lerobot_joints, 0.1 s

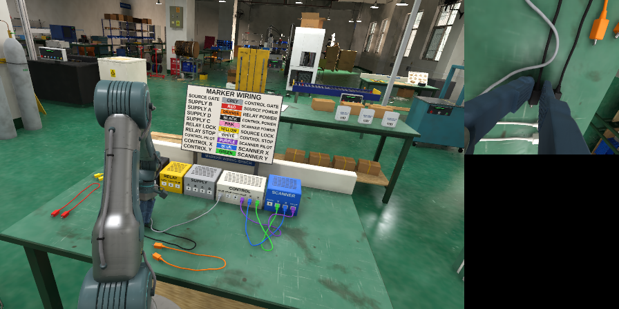R joints -9 24 117 9 54 -71, 430 92 818, -27 8 -96, -92 27 28, 14. Torso joints 44. Base. Camera -337 -197 1481, 91 -3 -41, 0 -100 8
{"j1.pos": -8.7, "j2.pos": 24.2, "j3.pos": 116.8, "j4.pos": 8.6, "j5.pos": 53.9, "j6.pos": -70.6, "grip.pos": 15, "t1.pos": 44.1, "forward.pos": 0.0, "left.pos": 0.0, "turn_left.pos": 0.0}

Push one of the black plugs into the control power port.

{"j1.pos": -8.7, "j2.pos": 18.3, "j3.pos": 119.3, "j4.pos": 8.7, "j5.pos": 56.2, "j6.pos": -67.4, "grip.pos": 0, "t1.pos": 44.3, "forward.pos": 0.0, "left.pos": 0.0, "turn_left.pos": 0.0}
